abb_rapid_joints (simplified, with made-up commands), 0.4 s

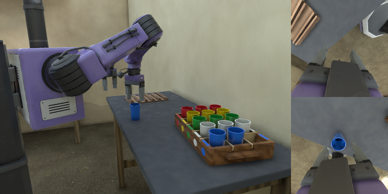R joints 118 8 62 88 -36 -83 76, 481 23 121, 0 -1 -100, 26 -97 1, 75. L joints 68 62 122 99 -51 -130 6, 512 334 128, 0 0 -100, -96 -26 0, 74. Torso joints 693. Base. Camera -138 -830 384, 61 75 -24, 77 -63 -3
T_ROB_R: MoveAbsJ [117.7,8.1,61.6,87.9,-36.0,-83.0,76.0], v10, fine, tool0;
T_ROB_R: g_MoveTo 75.1;
T_ROB_L: MoveAbsJ [68.0,61.8,121.7,99.2,-51.5,-129.9,5.9], v10, fine, tool0;
T_ROB_L: g_MoveTo 74.3;
Set_torso [693.1];
Set_base [0.0,0.0,0.0];

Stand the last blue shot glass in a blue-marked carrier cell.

T_ROB_R: MoveAbsJ [117.7,7.6,61.7,87.7,-36.0,-82.6,76.0], v10, fine, tool0;
